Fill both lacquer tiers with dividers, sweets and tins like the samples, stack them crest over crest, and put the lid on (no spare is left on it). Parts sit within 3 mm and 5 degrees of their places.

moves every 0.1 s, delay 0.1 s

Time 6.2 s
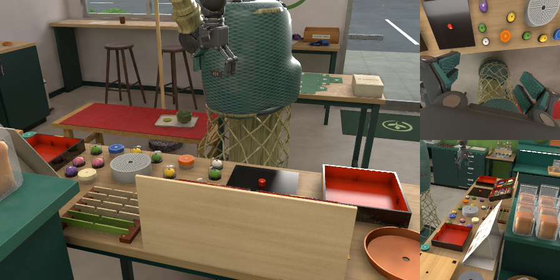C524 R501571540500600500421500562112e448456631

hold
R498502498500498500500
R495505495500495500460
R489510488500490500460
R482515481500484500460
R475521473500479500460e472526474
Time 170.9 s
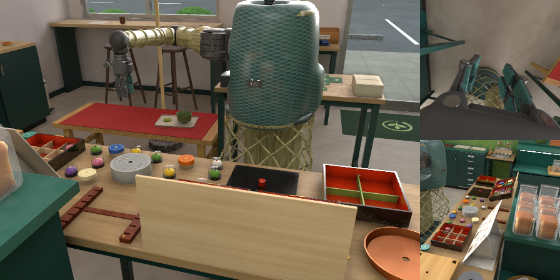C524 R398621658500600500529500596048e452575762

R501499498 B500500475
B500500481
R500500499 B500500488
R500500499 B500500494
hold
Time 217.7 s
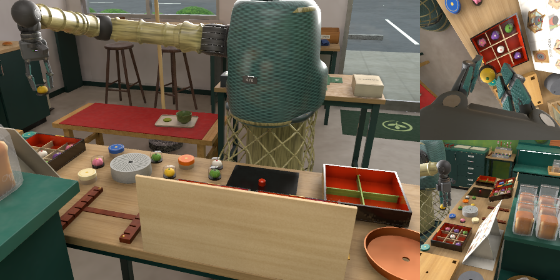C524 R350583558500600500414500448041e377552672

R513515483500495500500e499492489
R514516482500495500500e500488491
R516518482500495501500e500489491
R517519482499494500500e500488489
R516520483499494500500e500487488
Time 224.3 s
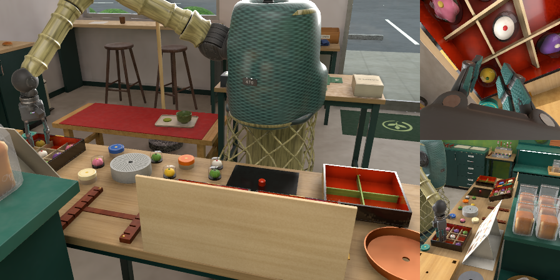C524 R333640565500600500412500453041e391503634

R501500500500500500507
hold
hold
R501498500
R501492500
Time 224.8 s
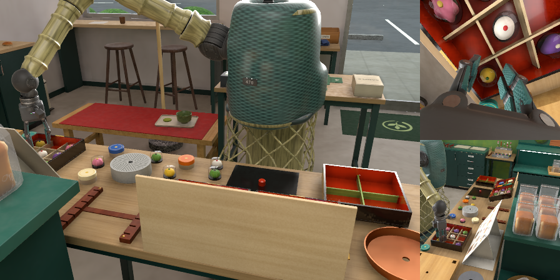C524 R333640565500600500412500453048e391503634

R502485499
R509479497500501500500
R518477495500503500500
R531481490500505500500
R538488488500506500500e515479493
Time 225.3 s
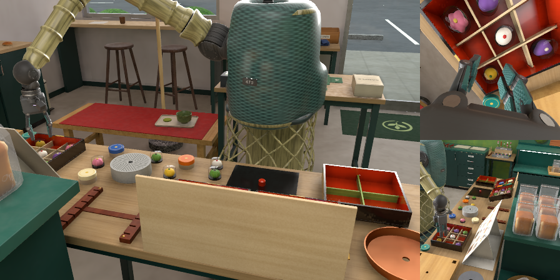C524 R338632563500600500411500455048e394497635

R526495492e505492502
R509499498500502500500e495505514
Re489513521
R499501500e488516521
Re489516520
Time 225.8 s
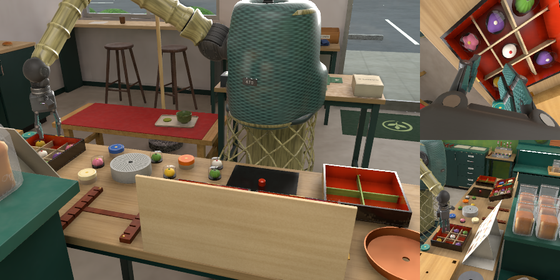C524 R346630561500600500408500460048e396494638

R504499498500500500513e490515519
R522499493500502500500e498502506
R544501486500505500500e509486489
R558501481500507500500e516477477
R562499481500508500500e519475474
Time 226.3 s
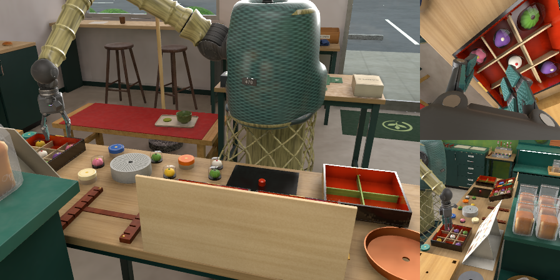C524 R358631557500600500407500464061e394497642

R563498481500508500500e520476472
R562500481500508500500e521478469
R560502482500508500500e523479466
R559503481500508499500e525480463
R560501480500508499500e528481462
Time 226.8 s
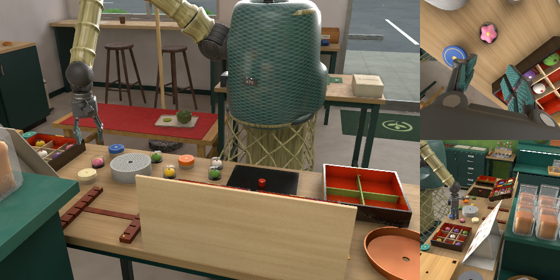C524 R391631547499600500402499479061e406483625

R561500480500507499500
R561500481500507499500
R560501481499508499500
R560502481499508500500
R561501481500508500500e539489461
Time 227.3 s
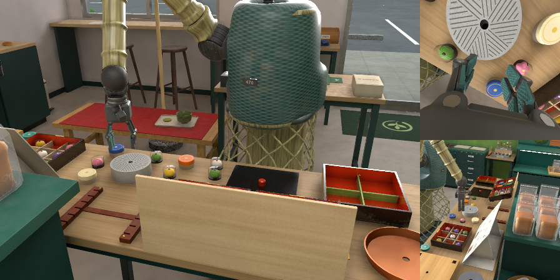C524 R423632537500600500400500493061e424473603

R561500481500508499500e538492465
R559501481500507499500e541493466
R559501481500507499500e543494467
R560501480499508499500e544496469
R560501480499508500500e545497471
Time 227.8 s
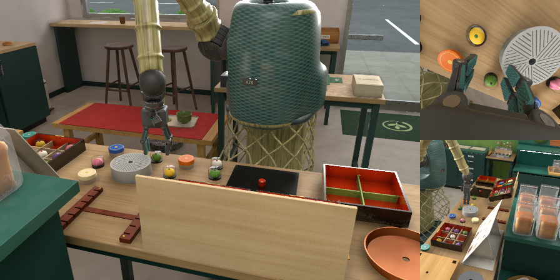C524 R455633527500600500400500508061e448468582

R560501481500507500500e545499473
R560501481500507499500
R560501480499508499500
R554501482499508499500e536503483
R547501484500506499500e528504487
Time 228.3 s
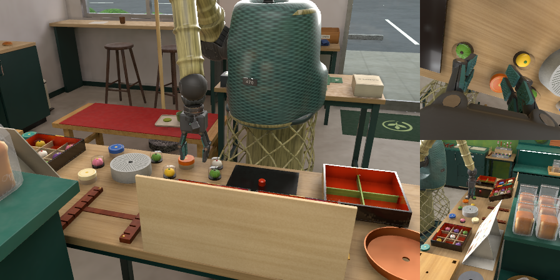C524 R488634517499600500402499522061e475467567

R533500489500504499500e520503491
R520500493499503499500e513501495
R510499496e504501498
R504499498
hold
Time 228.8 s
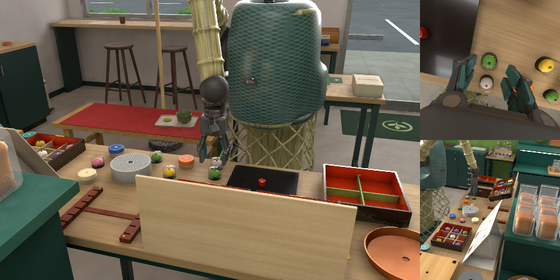C524 R501634513500600500404500528061e486468563

R500500499500500500500
hold
hold
hold
hold
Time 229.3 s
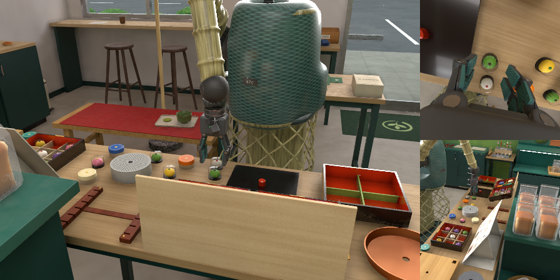C524 R501634512500600500404500528061e486469563

hold
R500500500
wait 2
R500504499
R501509499
R501514498
R501517498
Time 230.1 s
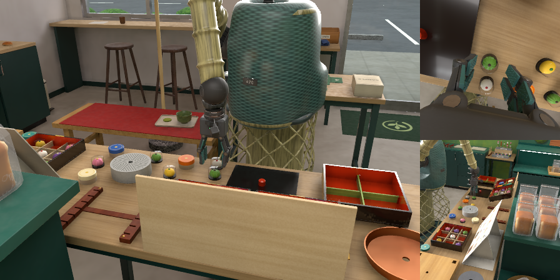C524 R501636512500600500404500528061e486470561

R501514499
R500509499500500500476
hold
hold
hold
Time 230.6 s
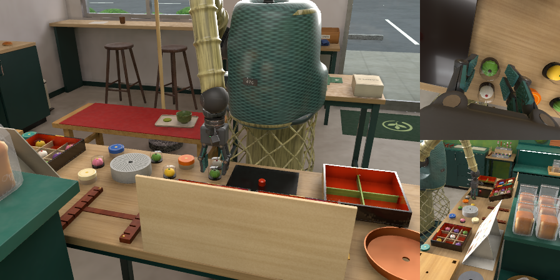C524 R501642511500600500404500528050e487474556

R501499500
R501492500
R499483501500500500495
R495474503
R488469504
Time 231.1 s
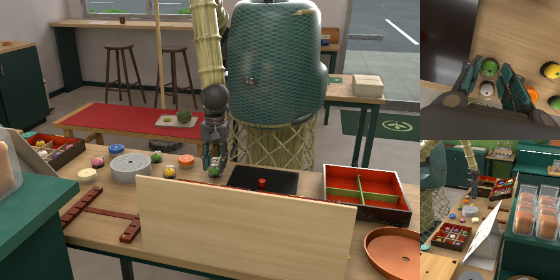C524 R501639511500600500404500528040e487472559

R476472508
R464480512
R452489516e461493524
R444495519e457496524
R440498522
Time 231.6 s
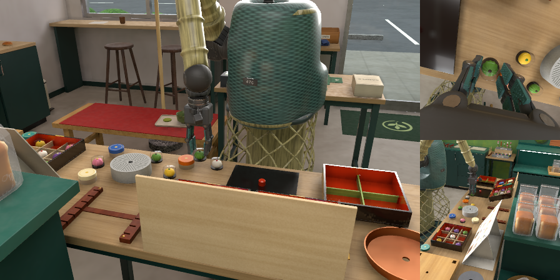C524 R483626517500600500404500528040e467463576

R439499521
R438499521
R438499521
R438499521e461504530
R438499522e461506532
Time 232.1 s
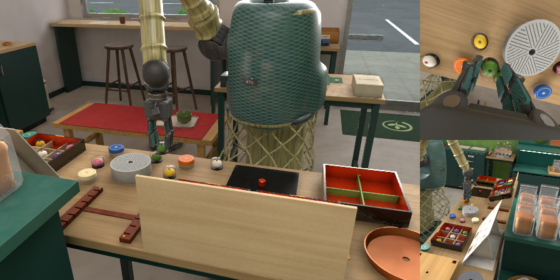C524 R453626528501600500404501528040e449464588

R438499522e463507533
R439498520e466508532
R439498520e468509532
R438498520e469510533
R438498521e470512533
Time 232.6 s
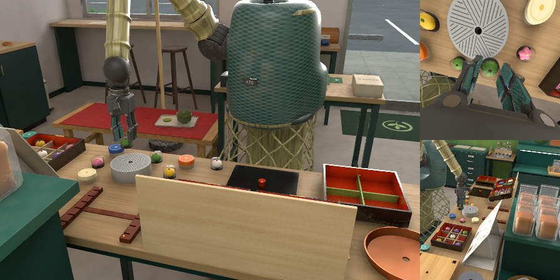C524 R420625539501600499404501528040e428468606

R438498521e472514532
R438499520e473515532
R438499520e475517530
R437498520e477517529
R438497520e478518527
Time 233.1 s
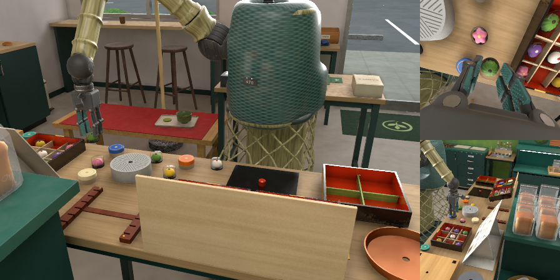C524 R387625551501600499404501528040e412477626

R439498520e479519525
R441499519e481520522
R448502517e483520516
R459505513e486517509
R473506508e491512503
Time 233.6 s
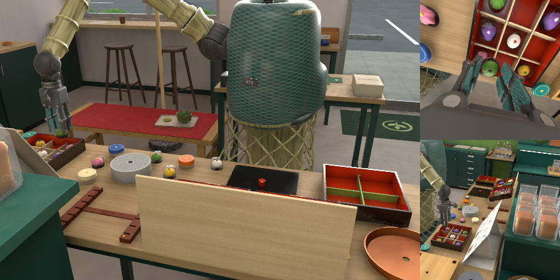C524 R355625561501600499404501528040e400488639

R485505504e495508500
R494502502e498504499
R498500500e499501499
Re500500499
hold
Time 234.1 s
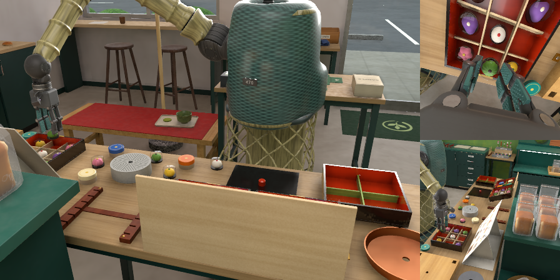C524 R347628564500600499404500528040e397492641

hold
hold
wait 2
R501504500
R501509500
R501517500
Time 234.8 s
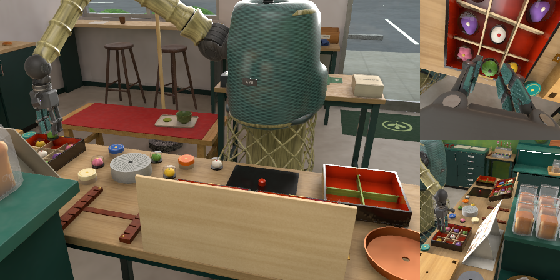C524 R347629564500600499404500528040e397492640

R501522499
R501522499
R501518499e494510494
R502511500e495507497
R502506501e497504498
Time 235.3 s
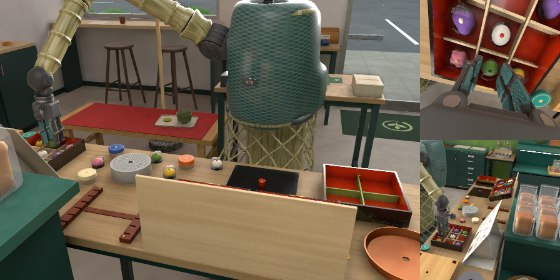C524 R347639564500600500404500528040e394497636

R501502500e499502499
R501501500500500500510e500502499
R501500500500500500508e500501499
Re500500499
hold
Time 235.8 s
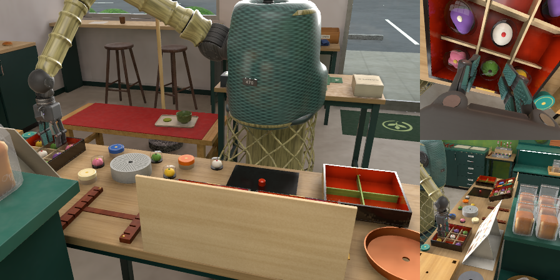C524 R347641564500600500404500528050e393498635

R501498500
R501492499
R503484499
R511478497
R521477495501500500513e512481503
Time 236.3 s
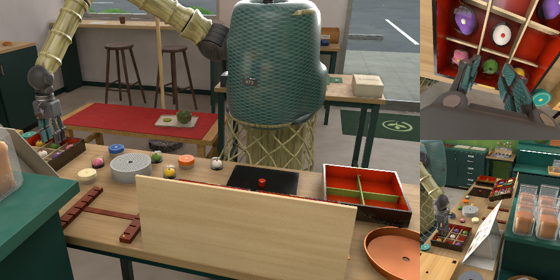C524 R348637564500600499404500528048e395496636

R535483492e515479497
R548492490e518478489
R558498487e520477481
R563501487500501500500
R565502486
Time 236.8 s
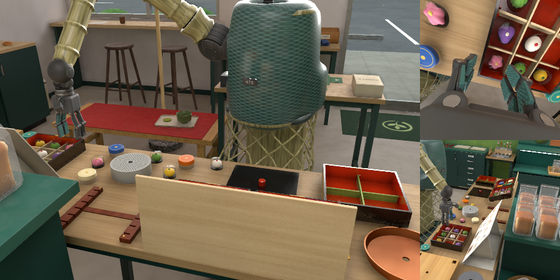C524 R371631558499600500404499528061e403485632

R565502486
R565502485e526483470
R566503486e527485468
R566503485
R565502485
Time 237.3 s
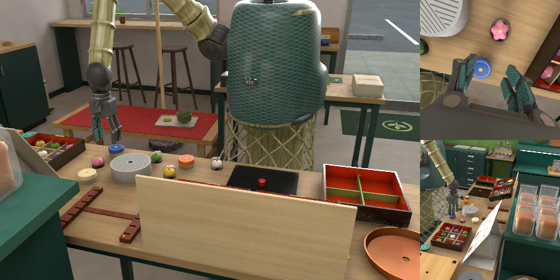C524 R406633551499600500404499529061e419473614

R566502484
R565503485
R559503487
R551502489
R536501491
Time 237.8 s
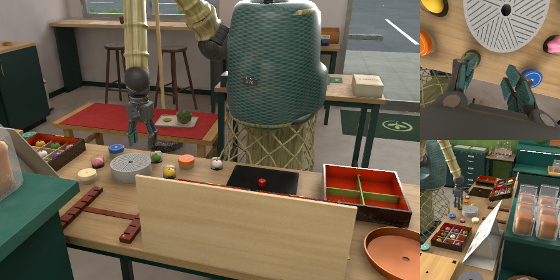C524 R439634544499600501404499529061e441466592

R521501494
R509500497
R503500499
hold
hold
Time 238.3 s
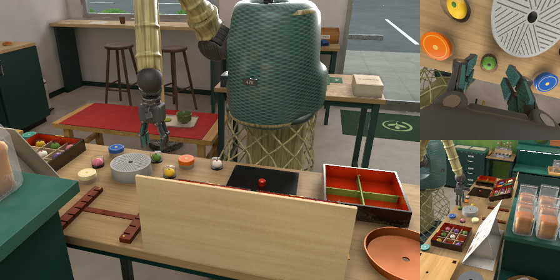C524 R448635542500600500404499529061e449465586

hold
hold
hold
R501504499
R501508500e496506494
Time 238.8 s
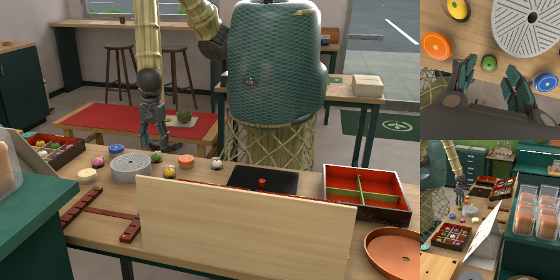C524 R448635542500600500404500529061e448465586

R501513500e497509489
R501516500e500510484
R501513499e502509485
R501508499499500500476e502505491
Re502502496
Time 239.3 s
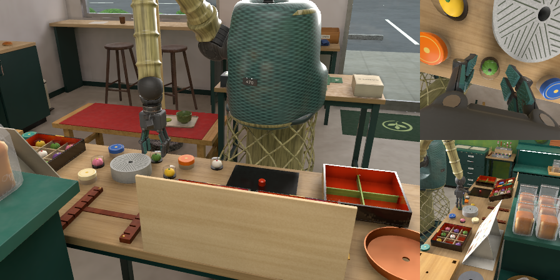C524 R448641542500600500404500529061e448470580

R501501500500500500500
hold
R500498499
R500492500500500500496
R499483500
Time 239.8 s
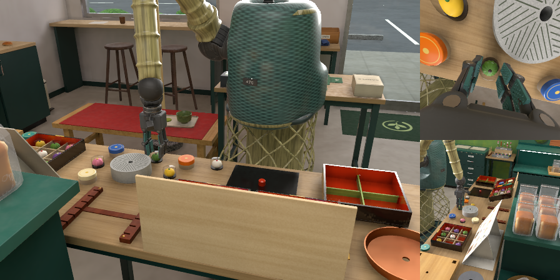C524 R448642542500600500404500529040e448470579

R495473501500497500500
R488468502500494500500
R474472503500489500500
R460481503500483500500
R447490504500479500500
